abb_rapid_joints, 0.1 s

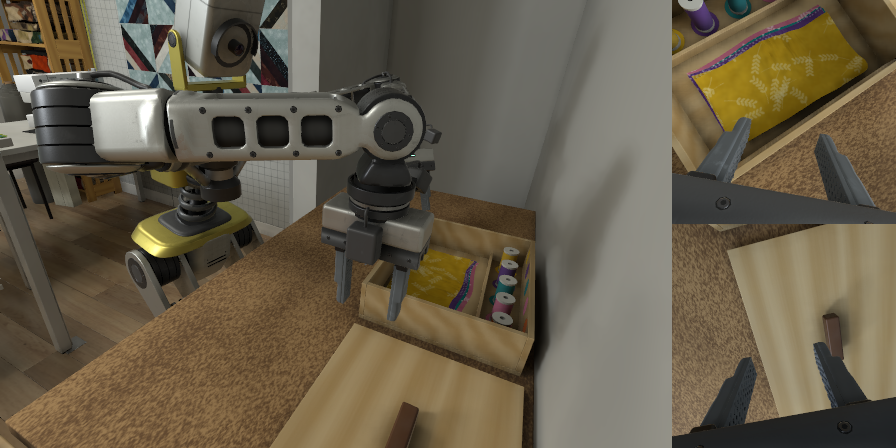R joints 110 27 -103 67 -72 93 -61, 546 -172 967, 0 0 -100, 98 17 0, 55. L joints 119 66 -111 126 90 -62 25, 426 198 934, 38 -27 -88, -58 -82 0, 61. Torso joints 313. Base. Camera 714 -485 1241, -52 73 -44, 80 60 5
T_ROB_R: MoveAbsJ [109.6,26.7,-103.2,67.1,-72.2,93.0,-61.1], vmax, fine, tool0;
T_ROB_R: g_MoveTo 54.8;
T_ROB_L: MoveAbsJ [118.7,65.8,-111.5,125.8,90.5,-61.9,25.3], vmax, fine, tool0;
T_ROB_L: g_MoveTo 61.0;
Set_torso [313.0];
Set_base [0.0,0.0,0.0];

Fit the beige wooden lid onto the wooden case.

T_ROB_R: MoveAbsJ [109.6,26.6,-103.2,67.1,-72.2,93.1,-61.0], vmax, fine, tool0;
T_ROB_L: MoveAbsJ [118.7,65.9,-111.5,125.8,90.5,-61.9,25.3], vmax, fine, tool0;
Set_base [0.0,0.0,1.1];
